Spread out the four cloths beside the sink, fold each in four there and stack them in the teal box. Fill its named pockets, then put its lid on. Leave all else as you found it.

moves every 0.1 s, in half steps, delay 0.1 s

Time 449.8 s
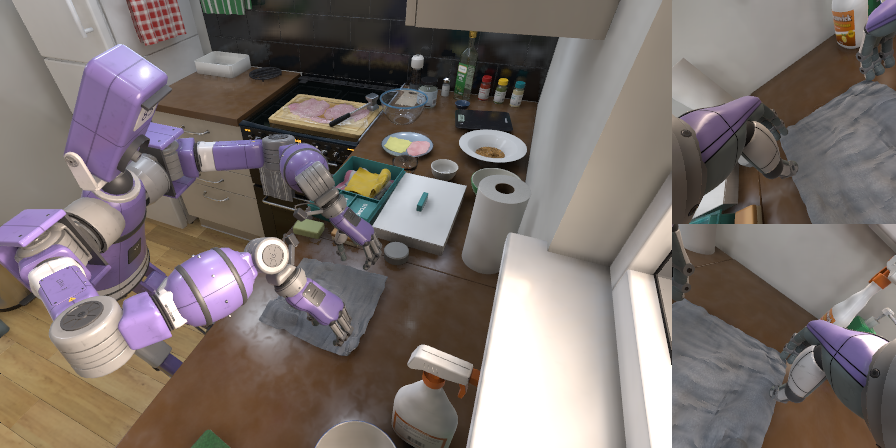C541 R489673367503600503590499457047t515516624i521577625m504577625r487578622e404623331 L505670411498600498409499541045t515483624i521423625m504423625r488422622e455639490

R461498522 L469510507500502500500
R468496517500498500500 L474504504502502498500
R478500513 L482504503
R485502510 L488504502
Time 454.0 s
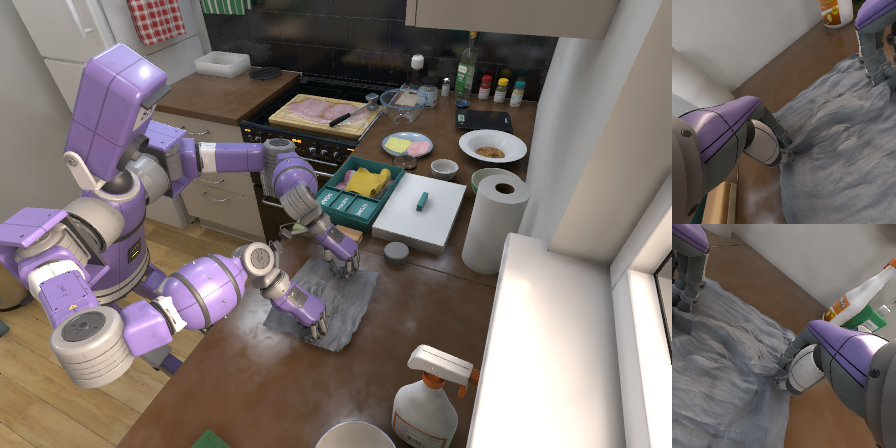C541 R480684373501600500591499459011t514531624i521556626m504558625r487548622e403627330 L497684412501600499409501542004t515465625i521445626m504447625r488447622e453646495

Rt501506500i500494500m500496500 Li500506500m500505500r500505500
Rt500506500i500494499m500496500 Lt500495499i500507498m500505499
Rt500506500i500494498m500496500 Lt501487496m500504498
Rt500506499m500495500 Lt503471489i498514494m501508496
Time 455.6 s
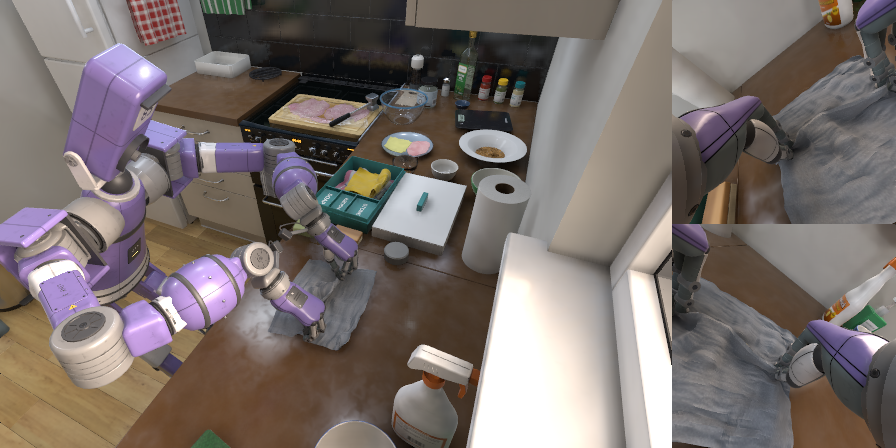C541 R480684373501600500591499459000t517541624i522552626m508550625r487547621e403627329 L497683412501600499409502542000t514463625i522449626m503450626r488453622e453646495

hold
Rt504538479
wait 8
R500500498 L500500500
R500494498 L500492500
R500482498 L500482502
R500472498 L500474502
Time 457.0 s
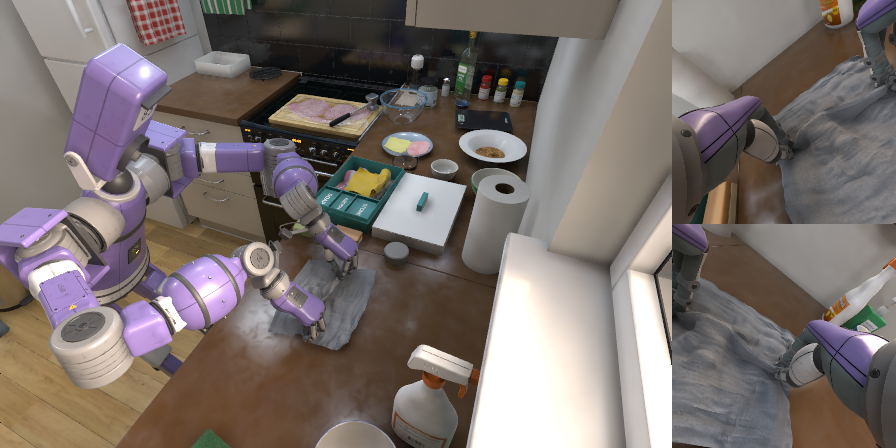C541 R480683373501600500591499459000t517541624i522553626m508550625r487547621e403627329 L497683412501600499409501541000t514463625i522449626m503450626r488453622e453646495

R500466500 L500468502
R500462498500500498500e496476501 L500464500e502494498
R500462498 L500462500500500498500e503482495
R500460498498500498500 L500460500e502474502
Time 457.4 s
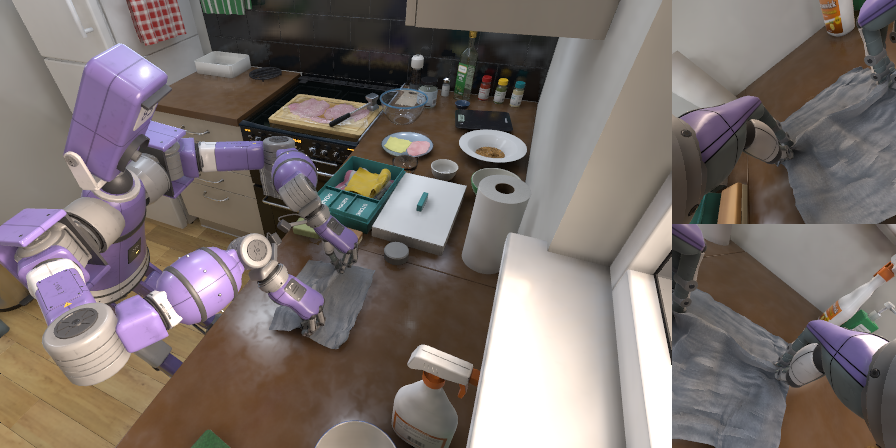C541 R480677373501600500591499459000t517541624i522553626m508550625r487547621e402623329 L497676413501600499409502542000t514463625i522449626m503450626r488453622e454644495

R502462500497500496500 L502462500499500496500
R504462499497500494500 L504462499497500494500
R504462499497500492500 L504462497497500492500
R504462499497500490500 L504462499497500490500
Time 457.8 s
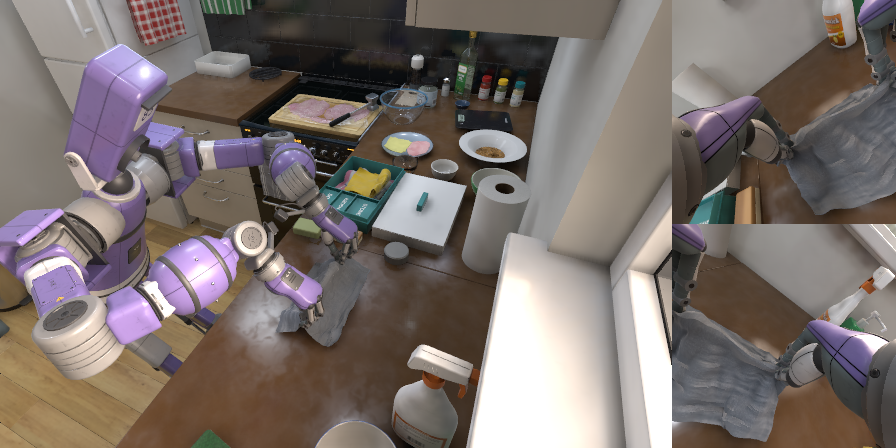C541 R480668372504600498591495459000t517541624i522553626m508550625r487547621e402619329 L498668413504600498409505541000t514463625i522449626m503450626r488453622e454639495

R506464497495500491500 L506464497495500491500
R506464497494500489500 L508466497495500491500
R510466497494500489500 L509466495494500489500
R511472494494500489500 L509470495494500487500
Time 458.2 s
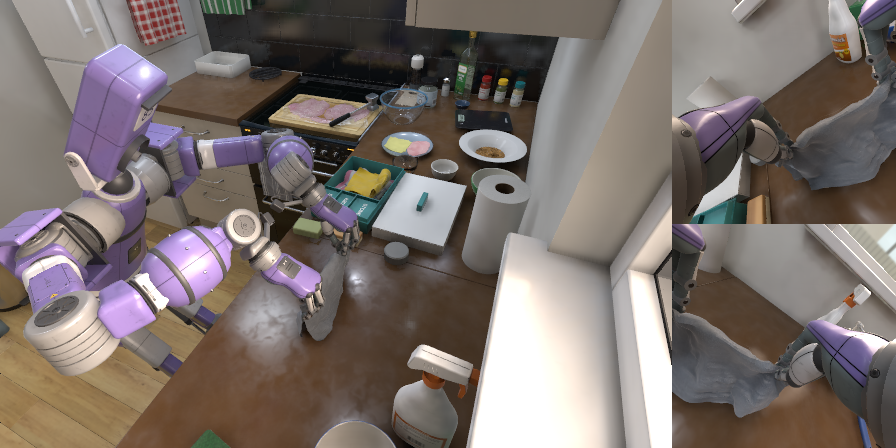C541 R481660372512599495590487459000t517541624i522553626m508550625r487547621e401616329 L499660412511599495410512541000t514463625i522449626m503450626r488453622e454637495

R512476496496500488500 L511476494496500488500
R510480497497500490500e496488501 L512482496497500490500
R508486497497500492500 L508486497497500492500
R506492497497500494500 L504490499497500494500
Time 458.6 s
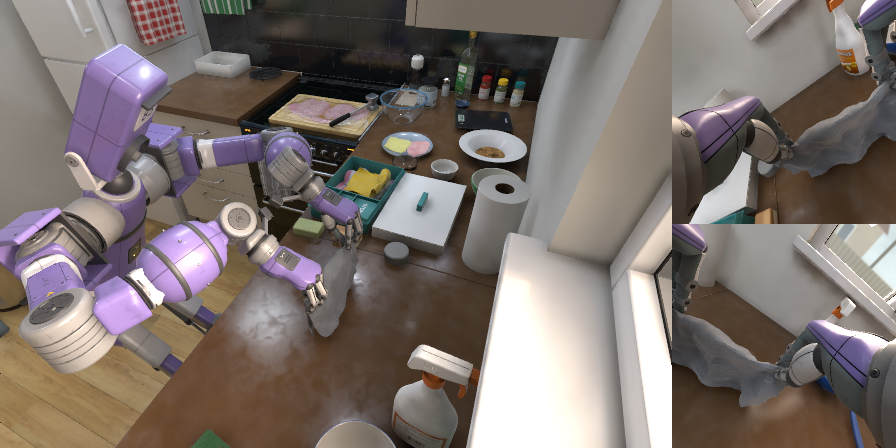C541 R484654371519598491589479460000t517541624i522553626m508550625r487547621e400614329 L502654411520598491411521541000t514463625i522449626m503450626r488453622e454636495

R504496497
L502498500
hold
hold
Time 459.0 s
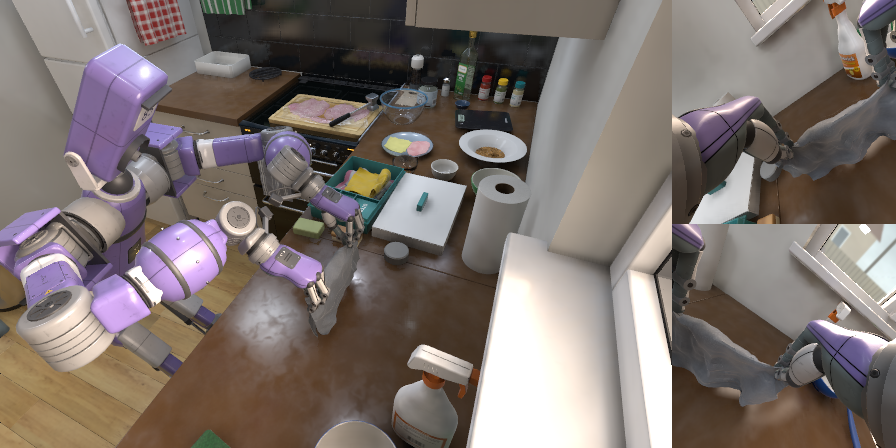C541 R485653370522597490588476460000t517541624i522553626m508550625r487547621e400614329 L502653411522597490412524540000t514463625i522449626m503450626r488453622e454636496

hold
hold
hold
hold
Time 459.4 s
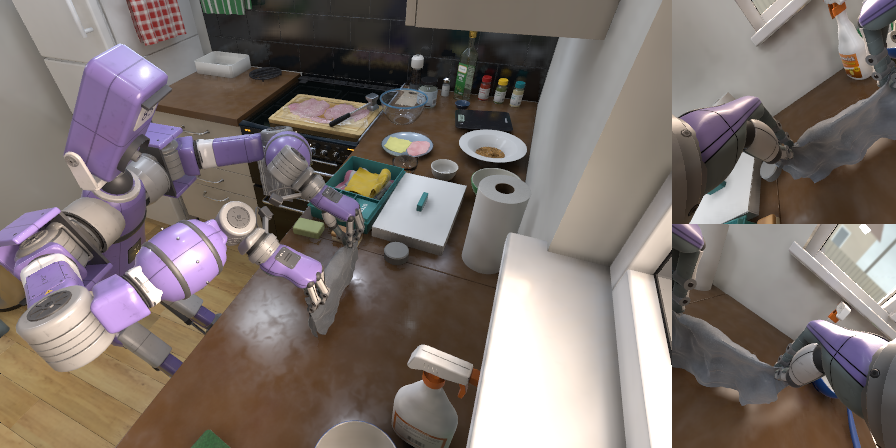C541 R485653370522597490588476460000t517541624i522553626m508550625r487547621e400614329 L502653411522597490412524540000t514463625i522449626m503450626r488453622e454635496

hold
hold
hold
hold
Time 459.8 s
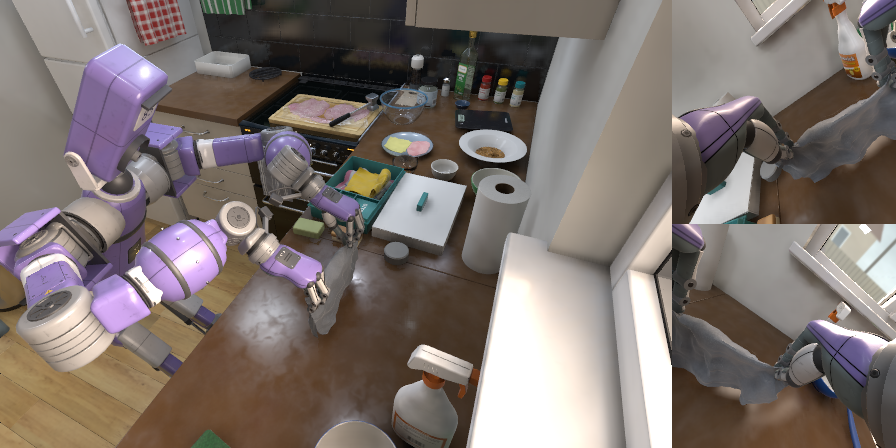C541 R485653370522597490588476460000t517541624i522553626m508550625r487547621e400614329 L502653411522597490412524540000t514463625i522449626m503450626r488453622e454635496

hold
hold
hold
R496506503497500496500 L498506500497500496500
R494514503497500492500 L494514501497500492500
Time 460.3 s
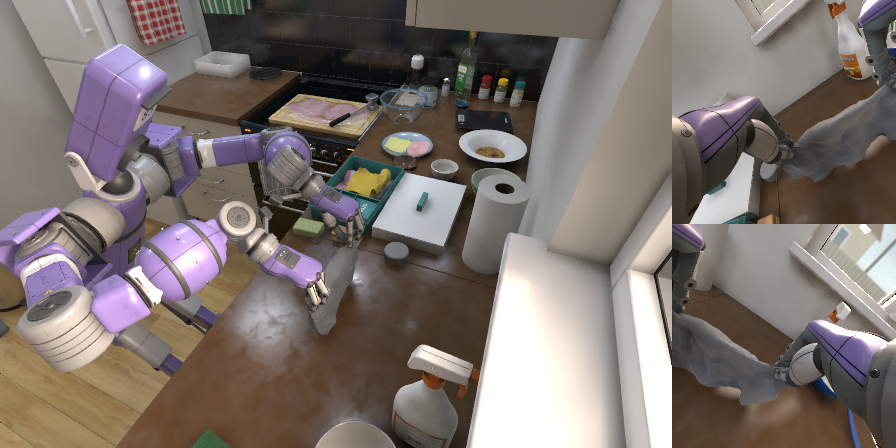C541 R485653370522597490588476460000t517541624i522553626m508550625r487547621e400614329 L502653411522597490412524540000t514463625i522449626m503450626r488453622e454636496

R491522505497500490500 L490522503497500490500
R487526506494500489500 L487526506494500489500e493516523
R481528507494500487500 L481530509494500487500
R475528510494500487500 L475530512494500487500
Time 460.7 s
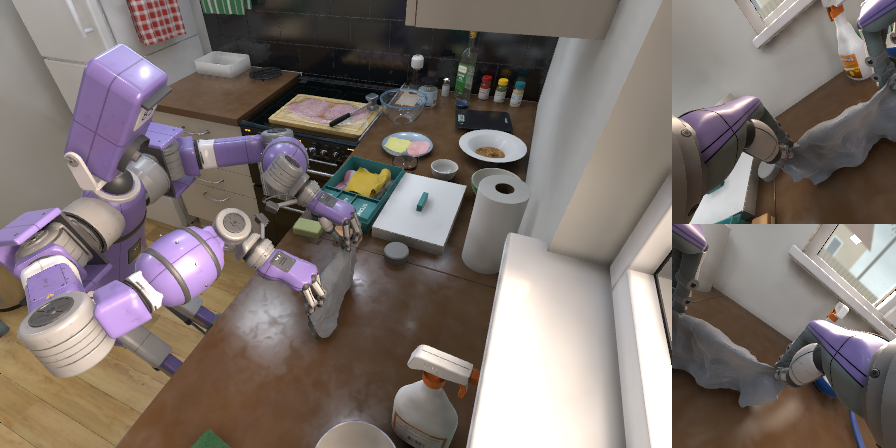C541 R483657371528595487587469461000t517541624i522553626m508550625r487547621e399616328 L501657411529595487414531539000t514463625i522449626m503450626r488453622e453639499

R471528512494500489500 L471528512494500489500
R470526514497500490500e500510498 L468526515495500491500
R468526515497500490500e500506498 L466524517497500492500
R466526515495500493500e504512501 L466524515497500492500
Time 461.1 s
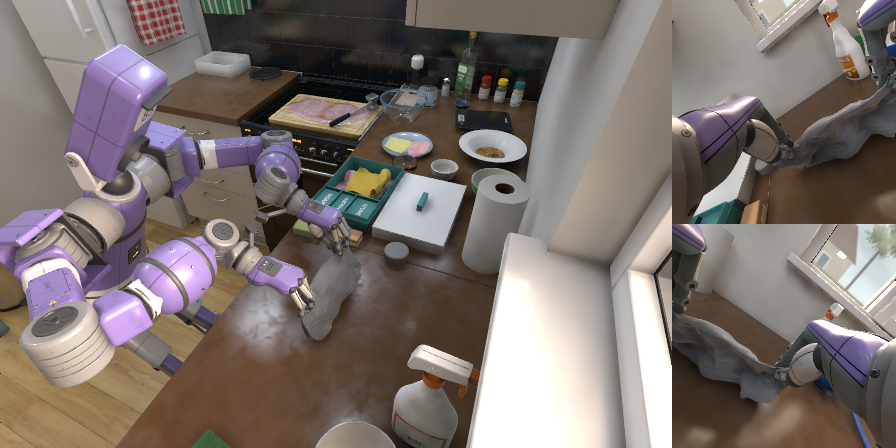C541 R478663373537591484583460462000t517541624i522553626m508550625r487547621e399620327 L495663414537591483417541538000t514463625i522449626m503450626r488453622e451644506

R466524515495500493500e507514503 L468524515497500490500
R468524515497500492500 L470526514497500492500
R470526514497500492500 L470526514495500493500
R470526514497500492500 L467526513495500493500
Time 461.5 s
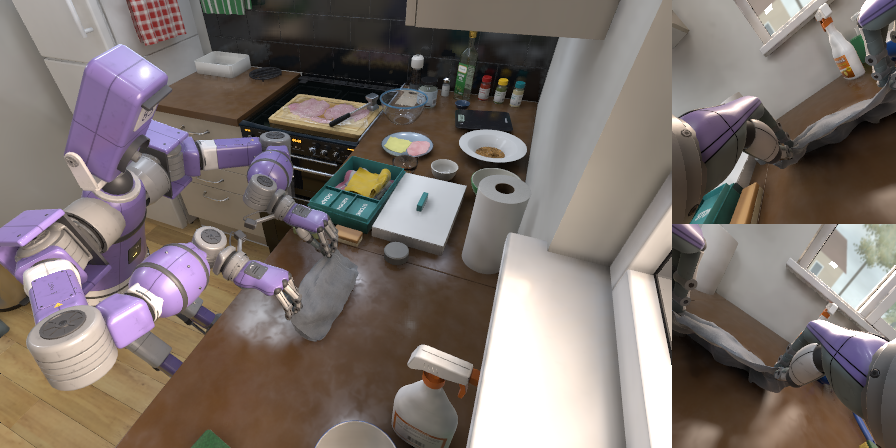C541 R471668376543588481581453464000t517541624i522553626m508550625r487547621e399622327 L488668417543588481420547537000t514463625i522449626m503450626r488453622e448648511

R468526515497500492500 L467526513497500492500
R467526513495500493500 L468524515497500492500
R467524513495500493500e516516512 L468524515497500492500e486514518
R470524514497500492500e516514514 L469524512497500492500
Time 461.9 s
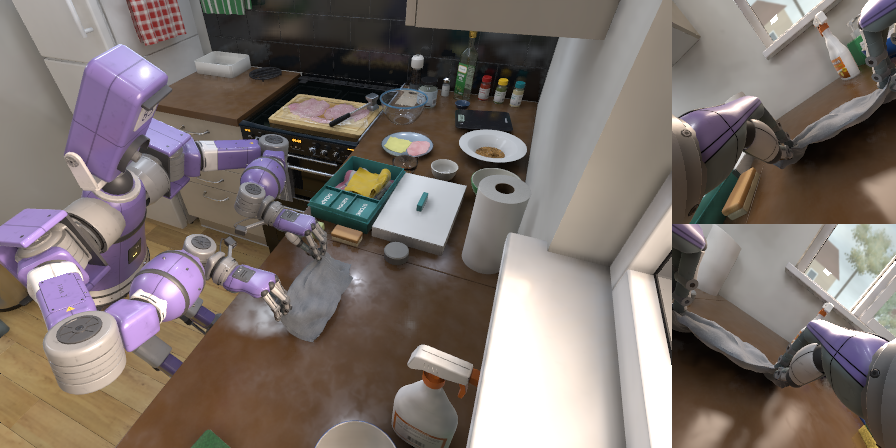C541 R463674380549585478577447465000t517541624i522553626m508550625r487547621e402628328 L480674420549584478423554535000t514463625i522449626m503450626r488453622e444654516

R472522514497500492500 L471524512497500492500
R471522512497502494500 L471522512497500494500
R475518512497500494500 L475516512499500494500
R479514509497500496500 L481514509499500496500m503515492
